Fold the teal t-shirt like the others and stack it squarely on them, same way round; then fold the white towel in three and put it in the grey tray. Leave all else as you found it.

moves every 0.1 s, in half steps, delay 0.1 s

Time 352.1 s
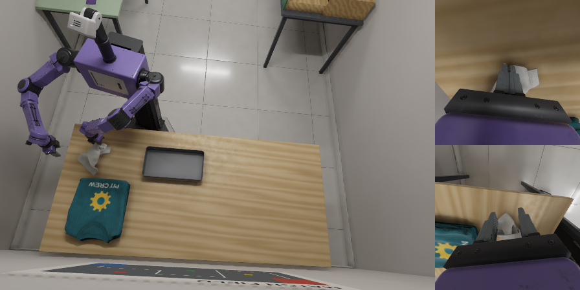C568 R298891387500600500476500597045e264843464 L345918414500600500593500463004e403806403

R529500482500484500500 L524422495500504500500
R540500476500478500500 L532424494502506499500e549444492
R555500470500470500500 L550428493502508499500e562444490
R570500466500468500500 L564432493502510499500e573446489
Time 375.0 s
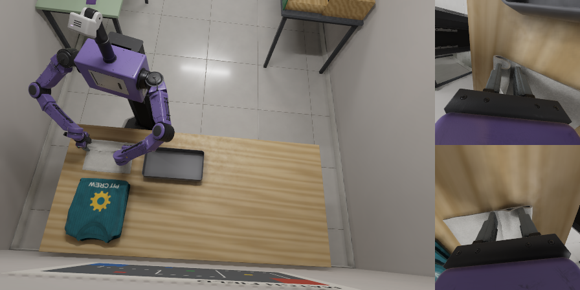C568 R328921409500600500504500600046e270857469 L395919405502584554497554416028e457820394

R501504494 L500498480481500501500e508488501
R499504491 L500500476476500500500e508484501
R499502488 L501502474473500500500e508482501
R501502487 L498502474470500500500e506478501
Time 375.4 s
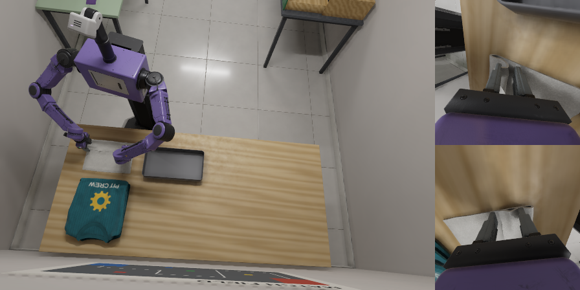C568 R328921408500600500504500600046e270857469 L395919403501588547497547412028e458818394

R501500487 L498502474468500501500
R499500486 L498500474468500501500
R498500487 L500500473470500502500
R498500487 L501500474471500501500
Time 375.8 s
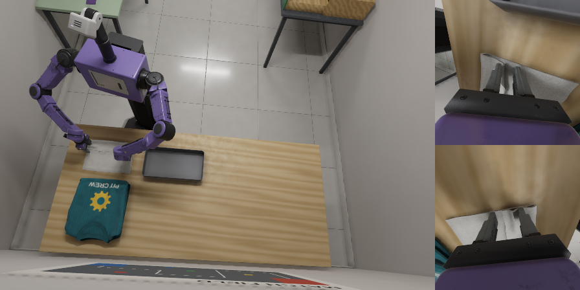C568 R328921406500600501504499600046e271857467 L395919399501595532497532405028e458815394

R499500488 L500502476474500502500
R500500490 L499500481478500501500
L499500486484500499500
L499500491490500500500
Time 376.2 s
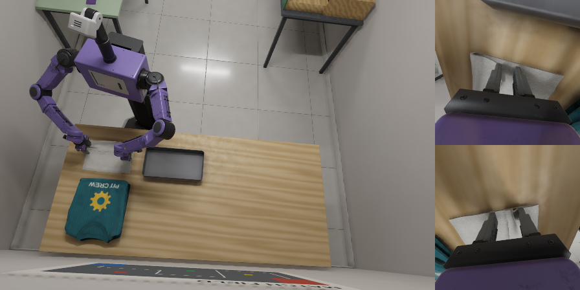C568 R327921404500600501504499600046e272857466 L395920395500598518496518402028e458811394

R500500497
hold
hold
hold
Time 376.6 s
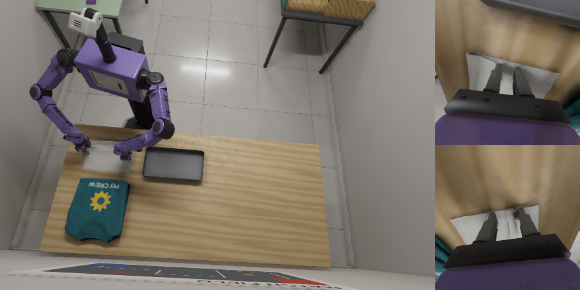C568 R327921404500600500504500600046e272857466 L395920394500599514497514401028e458810394

hold
R500494503500500500496 L500496497497500500514
R500486503 L500492493494500499500
R500476503 L501486487490500500500
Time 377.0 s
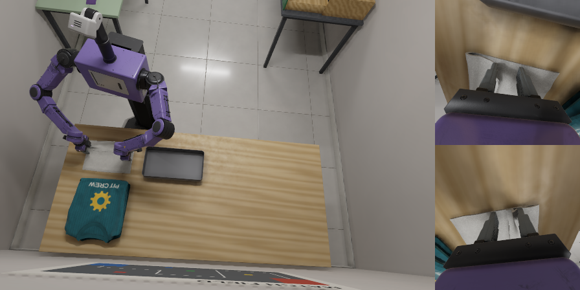C568 R327921404500600500504500600042e272857466 L395919394500599513496513401042e458810394

R500468500e496492501 L500482483486500501500
R499462496e498492497 L499474478486500501500e508480504
R500458490 L500468476486500501500
R501460482 L499466478488500501500
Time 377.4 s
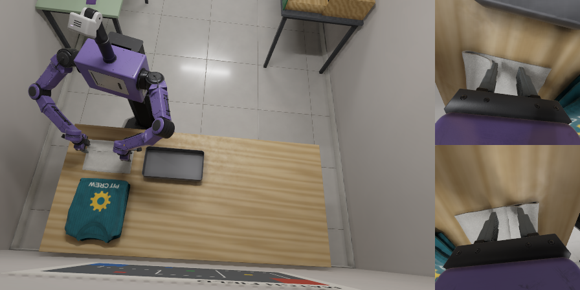C568 R327916403500600500504500600042e271856466 L395916391500600507496507400042e458808394

R501466474 L500466480490500500500
R500474473 L501470484493500500500
R498480477 L499476488493500500500
L500484493
